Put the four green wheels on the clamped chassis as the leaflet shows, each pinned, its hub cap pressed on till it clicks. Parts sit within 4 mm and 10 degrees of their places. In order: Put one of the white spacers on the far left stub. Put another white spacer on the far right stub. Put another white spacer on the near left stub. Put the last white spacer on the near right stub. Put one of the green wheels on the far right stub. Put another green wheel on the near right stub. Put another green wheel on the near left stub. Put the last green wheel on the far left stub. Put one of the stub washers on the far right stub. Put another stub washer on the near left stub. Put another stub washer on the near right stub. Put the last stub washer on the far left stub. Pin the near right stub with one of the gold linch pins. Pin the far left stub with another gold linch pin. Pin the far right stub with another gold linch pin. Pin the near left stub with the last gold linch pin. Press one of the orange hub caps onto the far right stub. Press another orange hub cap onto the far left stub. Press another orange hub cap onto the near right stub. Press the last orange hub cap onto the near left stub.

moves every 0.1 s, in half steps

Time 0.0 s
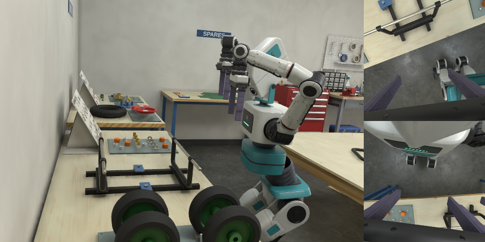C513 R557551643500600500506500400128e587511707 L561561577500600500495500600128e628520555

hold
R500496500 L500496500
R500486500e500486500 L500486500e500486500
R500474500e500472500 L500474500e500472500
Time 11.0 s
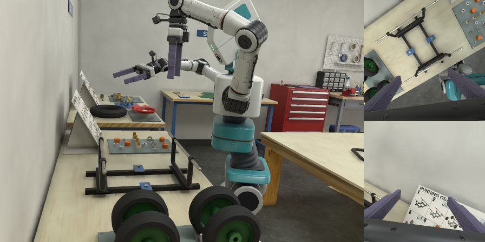C513 R424539660420530448443489581128e533520746 L495523555500600500514500599128e557482520

R531606568513522458500e516514516
R539594558513518462500e514510514
R541582551512514466500e512514513
R542570543509510469500
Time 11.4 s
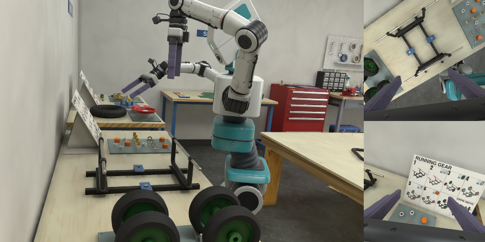C513 R433562675427559464454497589128e536524750 L496523555500600500514500599128e557481520

R539556533507508473500
R534544525507506479500
R526532518505504485500
R515520512503502491500
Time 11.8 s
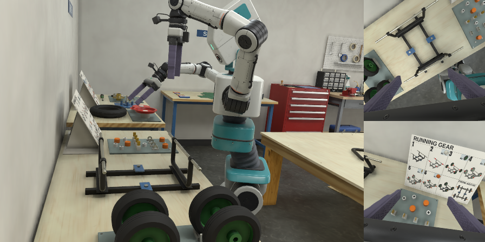C513 R440571680435570470457500590128e538525751 L496523555500600500514500599128e557481520

R507508505
R502502501501500498500
hold
hold
hold
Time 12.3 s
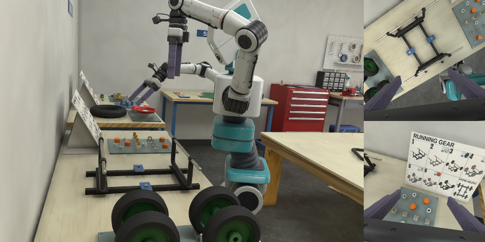C513 R440572680436571470457500590128e538525752 L495523555500600500514500599128e557481520

hold
L499502504504498501500
L497504508510492501500
L494506511518488502500e509512486
L492506516524484504500e516516480
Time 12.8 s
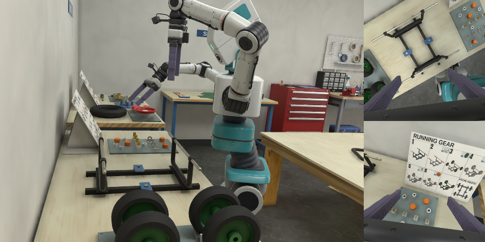C513 R440572680436571470457500590128e538525752 L495524556499600508509492599128e558483518

L490504522530478504500e518522474
L486502527539472503500e520528469
L482498534546468501500e521534465
L478490539553466500500e520540462
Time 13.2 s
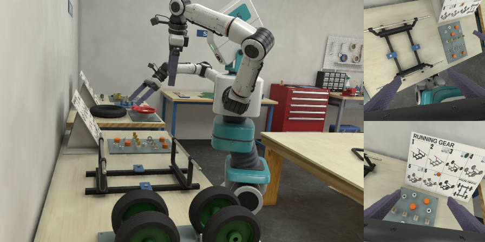C513 R440572680436571470457500590128e538525752 L492524562492593535490464593128e562489511

L474480544561462496500e521548459
L469468544569458490500e519554458
L466454543576458484500e515562457
L461440537583458476500e509568457
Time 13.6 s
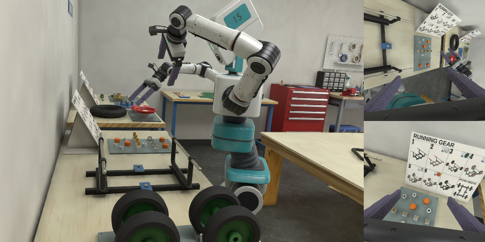C513 R440572680436571470457500590128e538525752 L485517572480565573461426556128e565500502

L454428528588460467500
L449422518593462459500
L443420505599468448500
L435422492601476436500e473584469
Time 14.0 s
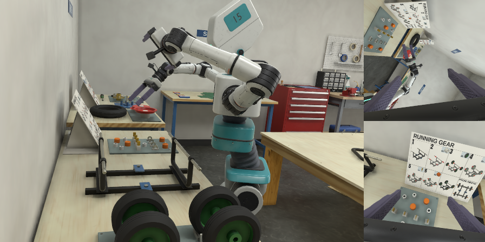C513 R440572680436571470457500590128e538525752 L474500576468512594430431485128e564517494

L425436484601484425500e463586474
L416456485601492417500e455580482
L409482493598500409500e446572490
L404512508592508401500e434566496
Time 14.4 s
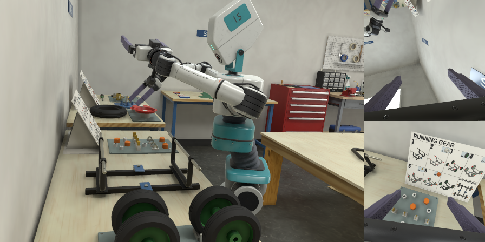C513 R440572680436571470457500590128e538525751 L456490573453467582412512455128e554534490

L403542534586516395500
L411574566575522389500
Re500502500 L429606598564526385500e416530521
L452620612547520390500e419512525
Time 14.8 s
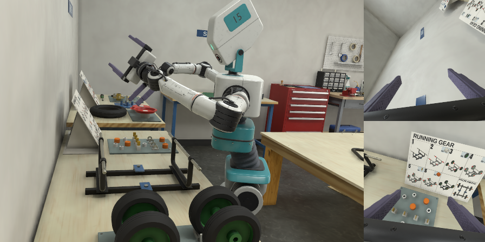C513 R440572680436571470457500590128e538525751 L437505587437469571454589497128e537545493

L460620588519504409500e434504524
L464608542495486437500e453498519
L473602516484480450500e465492515
L483596507482480455500e467492516
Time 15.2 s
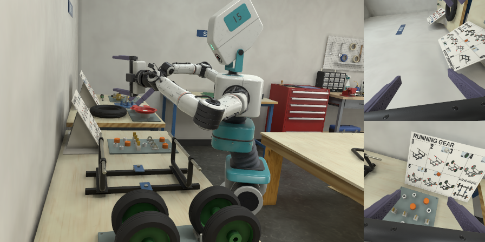C513 R440572680436571470457500590128e538525752 L430527600426501568504600503128e525545497

L493594502482482454500e467490514
L501584496497480442500e468486518
Re501504503 L512572496512478430500e472482520
L530564500515480427500e472476520
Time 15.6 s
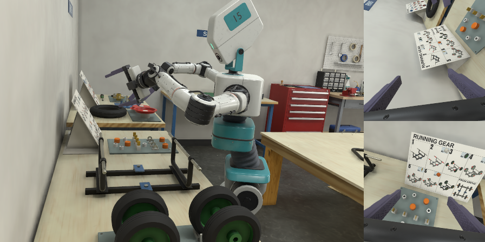C513 R440572680436570470457500590128e538525752 L430549600427540555550586504128e518542501

L545558505513482428500e475478517
L556548505509484433500e477478517
L564540504502486439500e479476516
L569532503500488445500e481474519
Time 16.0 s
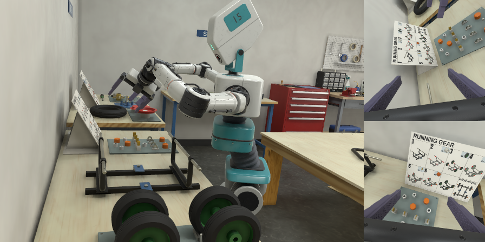C513 R440572680436571470457500590128e538525752 L442560601448569551585550518128e514537505

L570524501498488451500e483476517
L568516499494490456500e487478512
L563510497495494460500e486480516
L556506497493496466500e490482511
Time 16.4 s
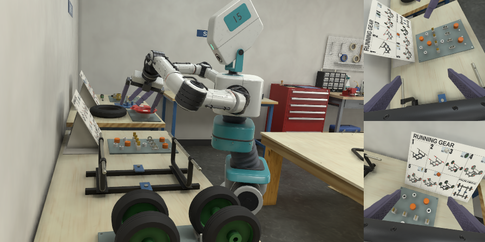C513 R440572680436571470457500590128e538525752 L457564601471584546595519524128e511532507

L550502496493496472500e493484508
L542500496495496477500e492488510
L534500495496498482500e495490507
L522498497496500488500
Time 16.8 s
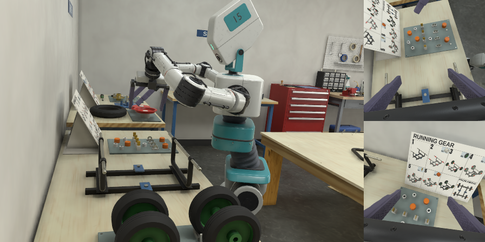C513 R440572680436571470457500590128e538525752 L467564599486590542596503526128e510529509

L511498498498500493500
L504500499
hold
L500500500
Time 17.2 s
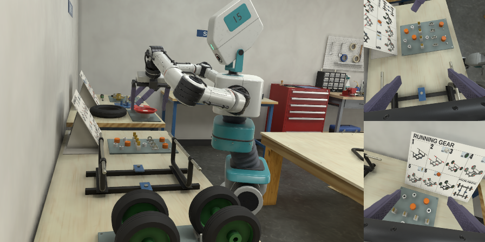C513 R440572680436571470457500590128e538525752 L468564599489590541597500526128e509529509

hold
L499500502500500500460
L492508512501504504460
L482520526501510509460
L472534543502524518500
